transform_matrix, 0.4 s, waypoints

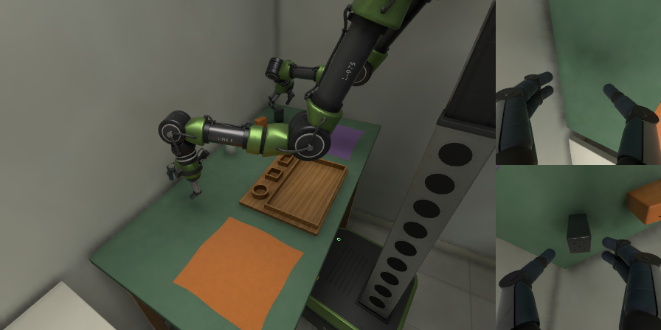R 621 -233 884, 31 -15 -94, 45 89 0, 70, tips 0 -44 146, 12 43 147, -12 43 147. L 510 478 902, 48 0 -88, -88 0 -48, 75, tips 0 47 146, 12 -46 147, -12 -46 147. Base. Camera -86 803 1467, 54 -58 -61, -76 -65 -5
right matrix: -0.840 0.448 0.306 0.621 0.421 0.894 -0.152 -0.233 -0.342 0.001 -0.940 0.884; gripper: 0.070; thumb: 0.000 -0.044 0.146; index: 0.012 0.043 0.147; middle: -0.012 0.043 0.147
left matrix: -0.004 -0.878 0.479 0.510 -1.000 0.005 0.000 0.478 -0.002 -0.479 -0.878 0.902; gripper: 0.075; thumb: 0.000 0.047 0.146; index: 0.012 -0.046 0.147; middle: -0.012 -0.046 0.147
base: 0.000 0.000 0.000

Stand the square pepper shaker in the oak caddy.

right matrix: -0.837 0.456 0.303 0.628 0.428 0.890 -0.155 -0.234 -0.341 0.000 -0.940 0.866; gripper: 0.059; thumb: 0.000 -0.039 0.146; index: 0.012 0.038 0.147; middle: -0.012 0.038 0.147
left matrix: -0.004 -0.878 0.479 0.510 -1.000 0.005 0.000 0.478 -0.002 -0.479 -0.878 0.901; gripper: 0.076; thumb: 0.000 0.048 0.146
